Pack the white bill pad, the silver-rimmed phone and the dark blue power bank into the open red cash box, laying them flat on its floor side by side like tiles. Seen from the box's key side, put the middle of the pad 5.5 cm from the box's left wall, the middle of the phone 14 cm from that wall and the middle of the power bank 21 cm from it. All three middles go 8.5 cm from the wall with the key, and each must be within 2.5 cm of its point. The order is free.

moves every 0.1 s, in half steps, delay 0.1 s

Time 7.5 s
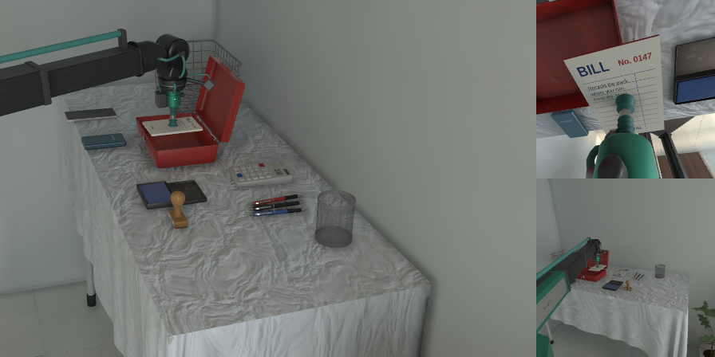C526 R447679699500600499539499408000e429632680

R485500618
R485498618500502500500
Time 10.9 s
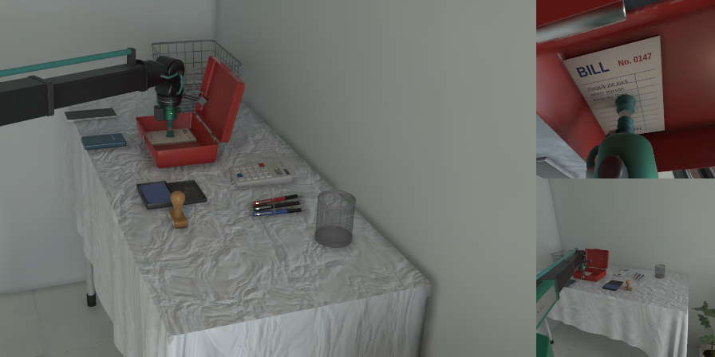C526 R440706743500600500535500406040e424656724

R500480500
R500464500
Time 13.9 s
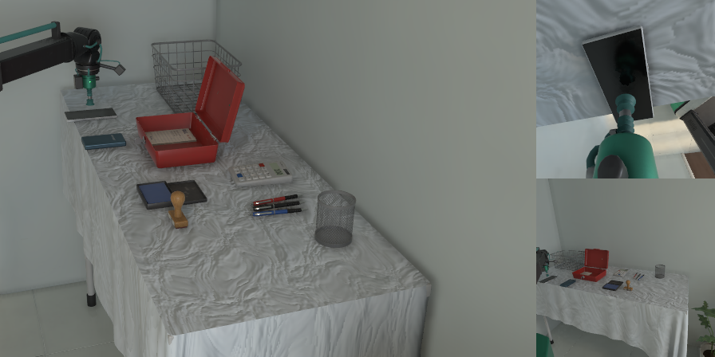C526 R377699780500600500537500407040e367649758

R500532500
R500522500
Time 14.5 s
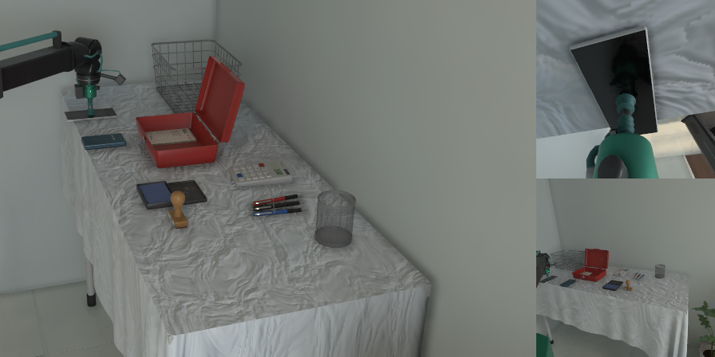C526 R377705780500600500537500407000e367656758

R500490500
R500472500
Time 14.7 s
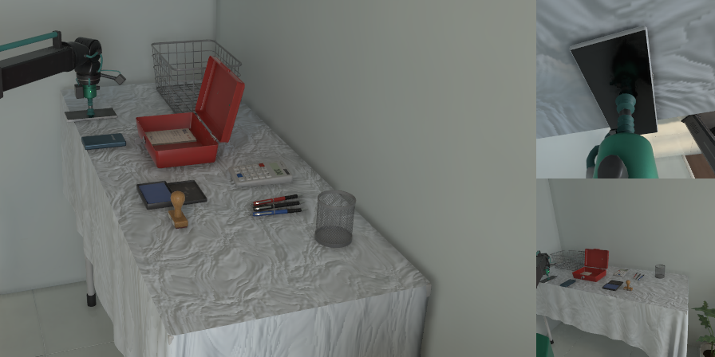C526 R377705780500600500537500407000e367656758

R500444500
R502422496
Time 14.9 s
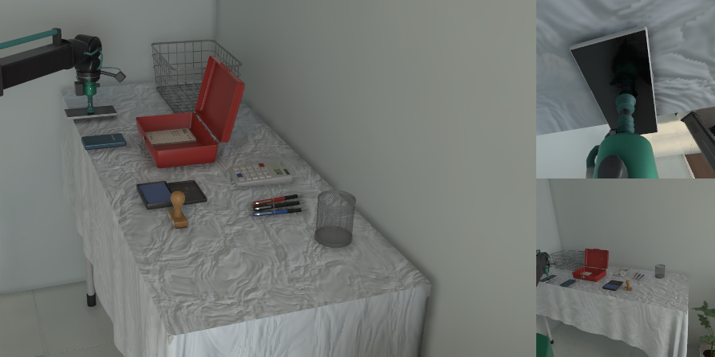C526 R377702780500600500537500407000e367654758

R514406488
R528404476
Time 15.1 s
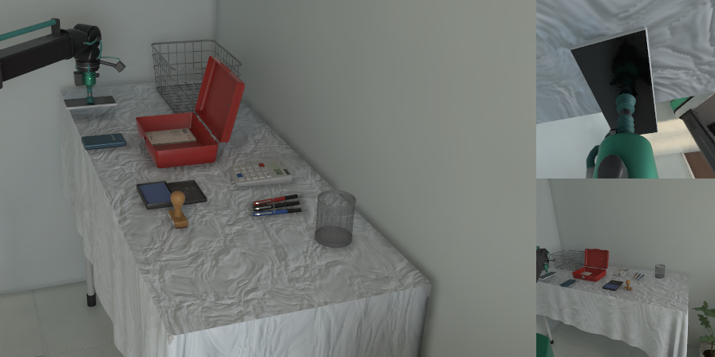C526 R378694780500600500537500407000e367647757

R554426456
R577460437
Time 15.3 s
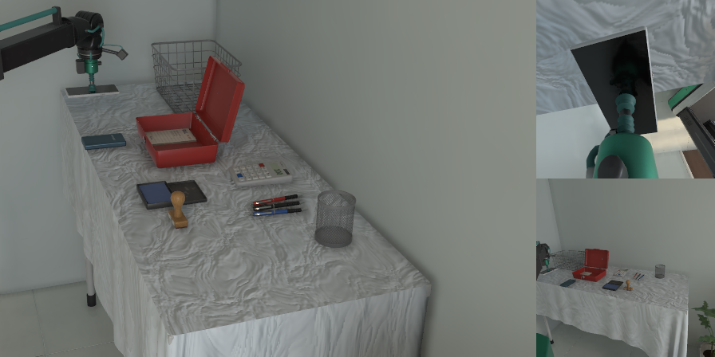C526 R381684777500600500537500407000e370638756

R587488427
R589496427
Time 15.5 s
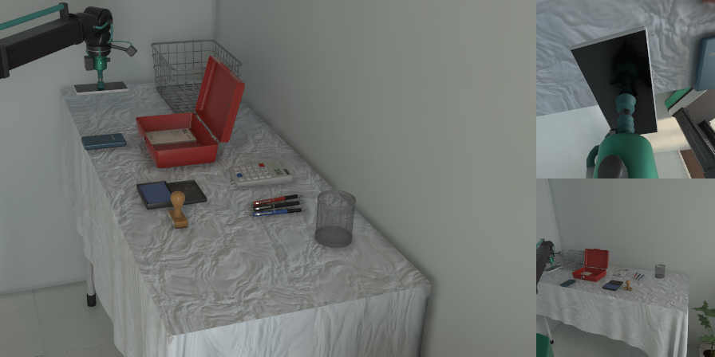C526 R390681770500600500537500407000e376634750

R587498427
R591498427500502498500
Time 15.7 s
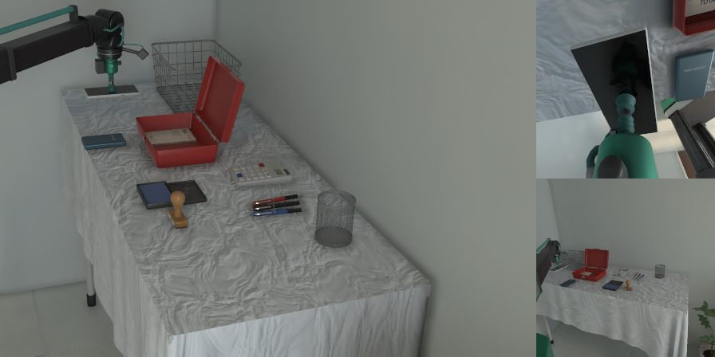C526 R399681762500600500537500407000e385634743

R589498427
R589498427
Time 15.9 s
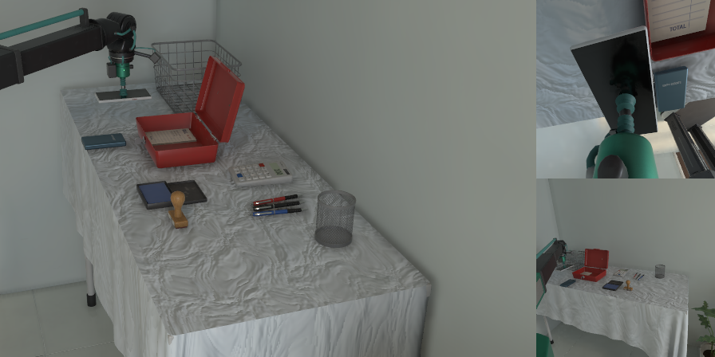C526 R409681755500600500536500407000e393634736

R589498425
R589498427
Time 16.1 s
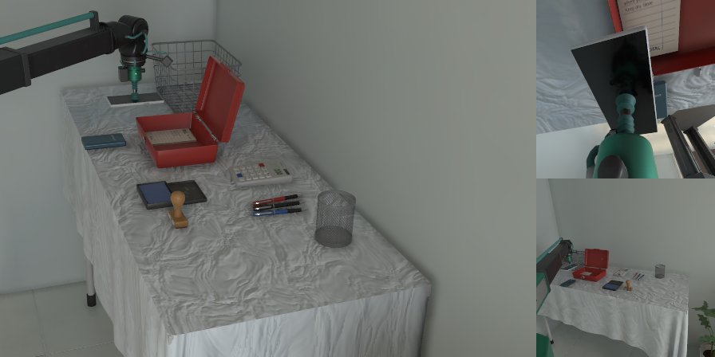C526 R418681747500600500536500407000e401634729

R589498427500502500500
R589500427
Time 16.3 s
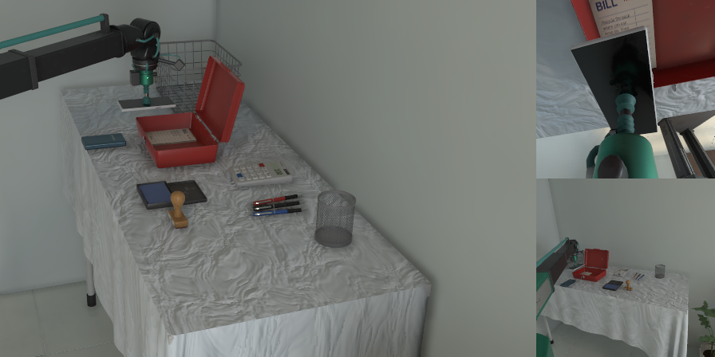C526 R427681739500600500536500407000e409634722

R579502435
R568504443
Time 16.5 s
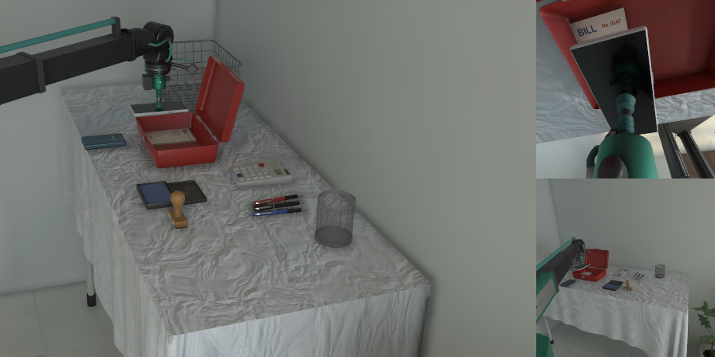C526 R436681732500600500535500406000e418634715

R552508456
R538514468
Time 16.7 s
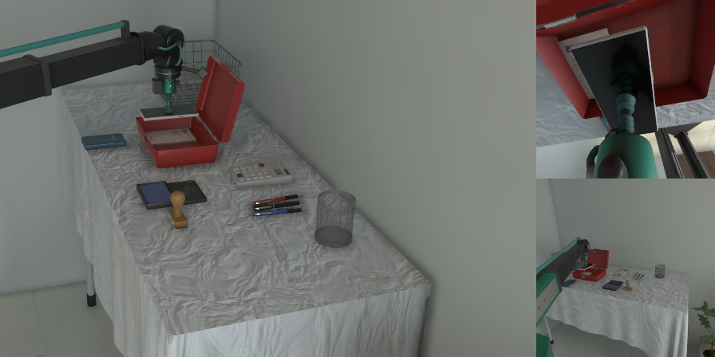C526 R443682727500600500535500406000e424634710

R520514484
R510512492
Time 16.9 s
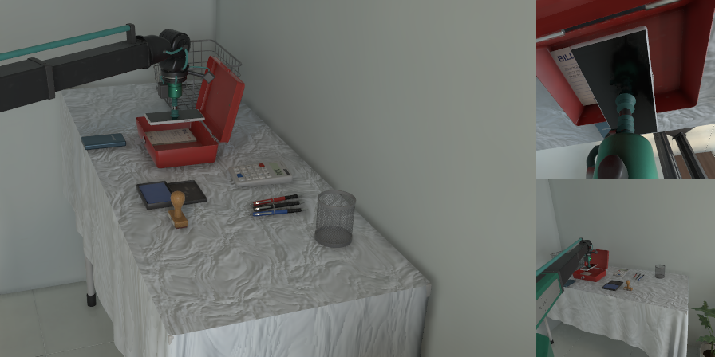C526 R446684724500600500535500406000e428636706

R504508496
hold
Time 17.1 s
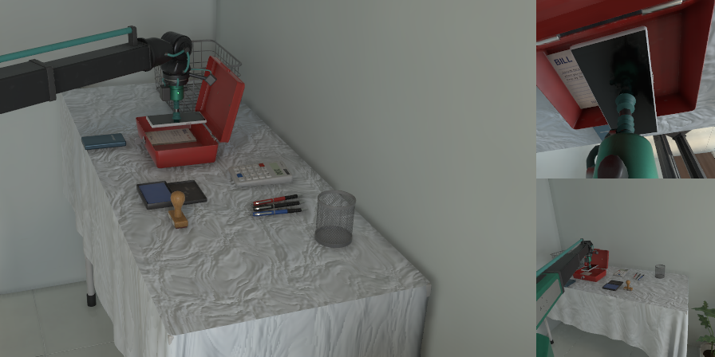C526 R447685723500600500535500406000e429637706

hold
hold
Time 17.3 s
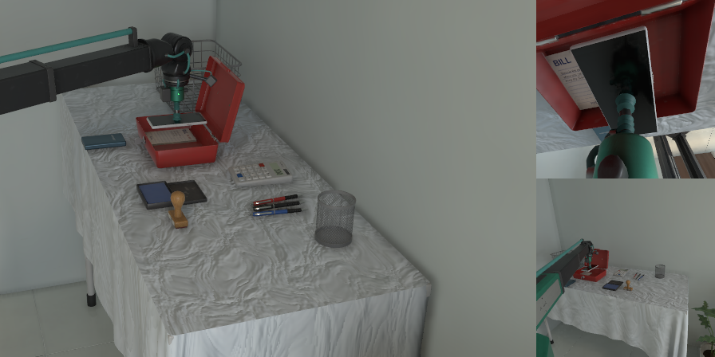C526 R447685723500600500535500406000e430638705

R500518500
R500538500
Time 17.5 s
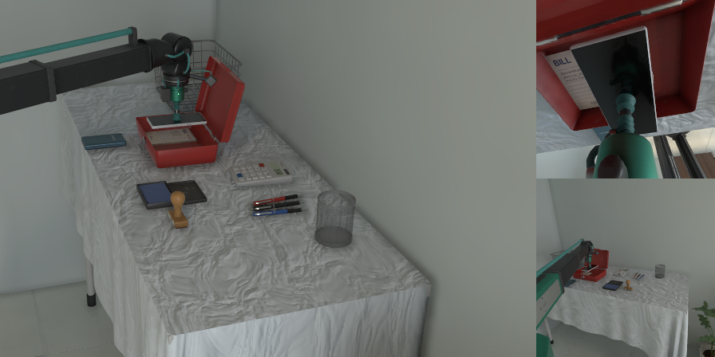C526 R447685723500600500535500406000e430638705

R500556500
R498560500
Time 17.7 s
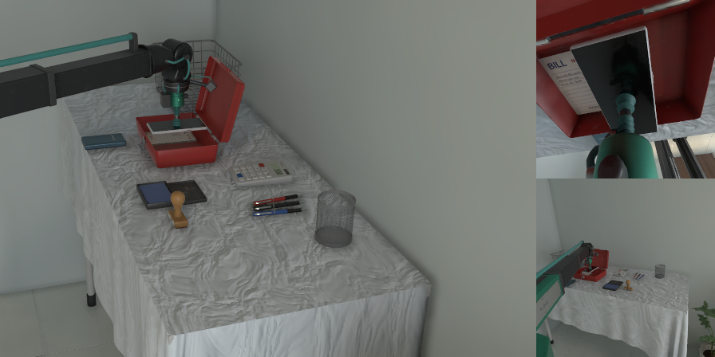C526 R447691723500600500535500406000e430641706

R498554500
R500548500
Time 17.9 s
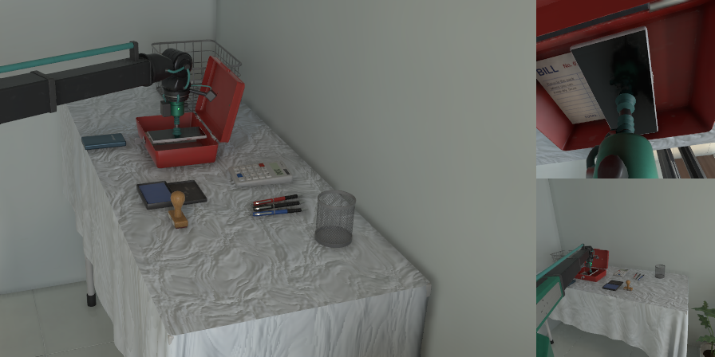C526 R447697723500600500535500406000e429647706

R500534500
R500524498
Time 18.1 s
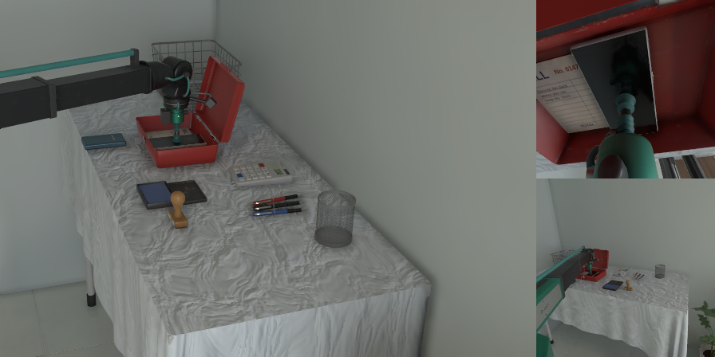C526 R447702723500600500535500406000e429651706

R500514500
R500508500
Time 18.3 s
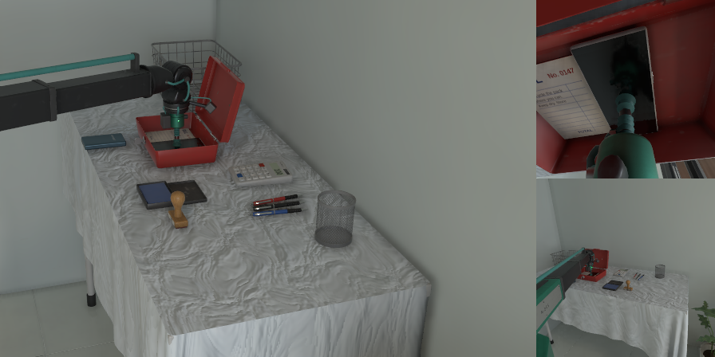C526 R447704723500600500535500406000e429654705

hold
hold
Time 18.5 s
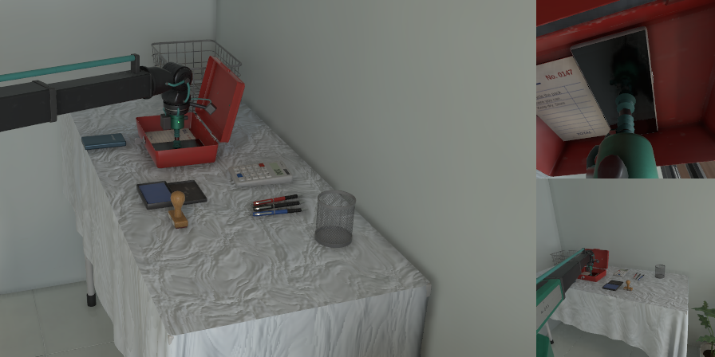C526 R447704723500600500535500406000e430655706

R500502500500500500530
hold
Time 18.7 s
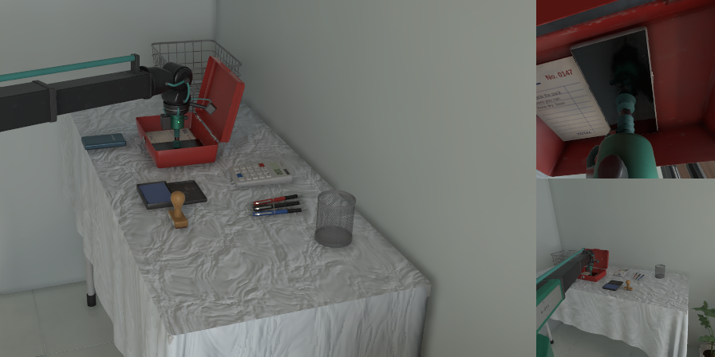C526 R447704723500600500535500406000e430655706

hold
hold
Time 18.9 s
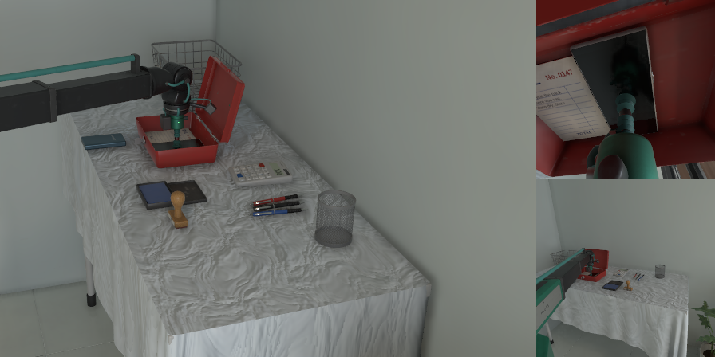C526 R447704723500600500535500406040e430655706

hold
hold
